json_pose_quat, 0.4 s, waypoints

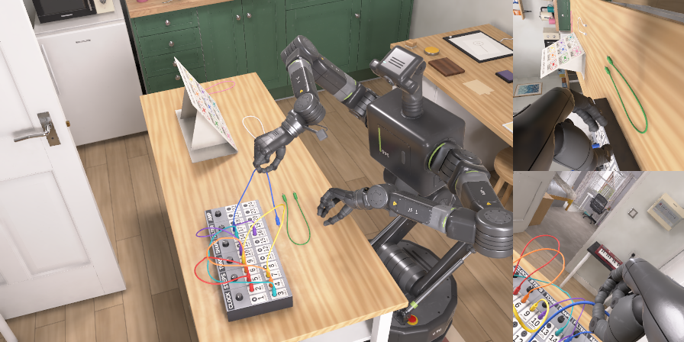R 591 -18 313, 35 -1 -94, 94 -2 35, 0, tips 17 40 107, 19 51 108, 7 45 63, -10 43 56, -22 42 51. L 435 67 121, 70 -20 -69, 28 96 0, 25, tips 15 -27 124, 24 -67 125, 6 -67 125, -10 -40 66, -21 -39 60. Base. Camera 1099 955 1213, -35 -70 -63, -87 49 -6
{"right": {"position": [0.591, -0.018, 0.313], "rotation": [0.125, 0.702, 0.690, 0.123], "gripper": 0.000, "thumb": [0.017, 0.040, 0.107], "index": [0.019, 0.051, 0.108], "middle": [0.007, 0.045, 0.063], "ring": [-0.010, 0.043, 0.056], "little": [-0.022, 0.042, 0.051]}, "left": {"position": [0.435, 0.067, 0.121], "rotation": [0.392, 0.129, 0.909, -0.056], "gripper": 0.025, "thumb": [0.015, -0.027, 0.124], "index": [0.024, -0.067, 0.125], "middle": [0.006, -0.067, 0.125], "ring": [-0.010, -0.040, 0.066], "little": [-0.021, -0.039, 0.060]}, "base": [0.000, 0.000, 0.000]}

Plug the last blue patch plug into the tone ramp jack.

{"right": {"position": [0.537, 0.011, 0.268], "rotation": [0.123, 0.702, 0.691, 0.120], "thumb": [0.021, 0.061, 0.092], "index": [0.024, 0.032, 0.092], "ring": [-0.011, 0.042, 0.056], "little": [-0.021, 0.042, 0.051]}, "left": {"position": [0.448, 0.107, 0.097], "rotation": [0.404, 0.130, 0.904, -0.056], "gripper": 0.024}}
